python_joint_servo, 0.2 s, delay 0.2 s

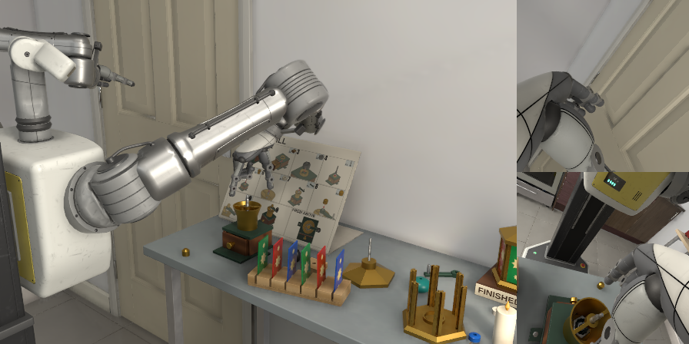R joints 109 48 -120 78 -23 86 52, 561 -125 177, -1 -1 -100, -90 43 1, 66, tips 9 -5 134, 16 105 136, 7 47 80, -11 43 71. L joints -17 126 39 124 -127 79 -9, 576 421 405, 94 -4 -33, -5 -100 -2, 104, tips 9 10 133, 25 -112 135, 7 -113 135, -11 -113 131. Torso joints 634. Base. Camera -516 -1054 690, 73 61 -31, 64 -77 0
right.servo_j([1.910, 0.838, -2.089, 1.365, -0.404, 1.505, 0.915])
right.gripper.move(0.066)
right.move_thumb(0.009, -0.005, 0.134)
right.move_index(0.016, 0.105, 0.136)
right.move_middle(0.007, 0.047, 0.080)
right.move_ring(-0.011, 0.043, 0.071)
left.servo_j([-0.301, 2.203, 0.681, 2.156, -2.225, 1.380, -0.161])
left.gripper.move(0.104)
left.move_thumb(0.009, 0.010, 0.133)
left.move_index(0.025, -0.112, 0.135)
left.move_middle(0.007, -0.113, 0.135)
left.move_ring(-0.011, -0.113, 0.131)
torso.move(0.634)
base.move(0.000, 0.000, 0.000)

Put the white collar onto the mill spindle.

right.servo_j([1.886, 0.894, -2.112, 1.260, -0.589, 1.736, 0.539])
right.gripper.move(0.043)
right.move_thumb(0.012, 0.010, 0.130)
right.move_index(0.016, 0.088, 0.129)
right.move_ring(-0.011, 0.044, 0.071)
left.servo_j([-0.303, 2.202, 0.680, 2.158, -2.227, 1.380, -0.157])
torso.move(0.636)
